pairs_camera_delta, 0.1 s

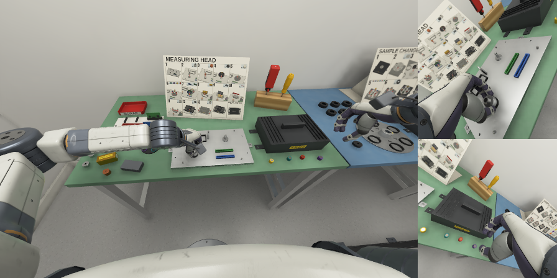R 426 -19 440, 0 65 76, 13 -75 65, 26, tips 15 26 124, 23 67 125, 6 67 125, -10 40 66, -21 39 60. L -62 50 579, 0 65 76, -43 68 -59, 22, tips 15 -27 124, 25 -63 125, 6 -65 125, -10 -43 56, -22 -42 51. Base. Head -5 49. Camera 511, 0 -66 -76

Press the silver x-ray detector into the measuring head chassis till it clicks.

R: position x=+0 y=+0 z=+0 grip=-1 thumb thumb_x=+0 thumb_y=+0 thumb_z=+0 index index_x=+0 index_y=+0 index_z=+0 middle middle_x=+0 middle_y=+0 middle_z=+0 ring ring_x=+0 ring_y=+0 ring_z=+0 little little_x=+0 little_y=+0 little_z=+0 | L: position x=-1 y=+0 z=+0 rotation rx=-0.2 ry=-0.1 rz=+0.0 grip=+6 thumb thumb_x=+0 thumb_y=+3 thumb_z=+0 index index_x=+0 index_y=-4 index_z=+0 middle middle_x=+0 middle_y=-4 middle_z=+0 ring ring_x=+0 ring_y=+0 ring_z=+1 little little_x=+0 little_y=+0 little_z=+0
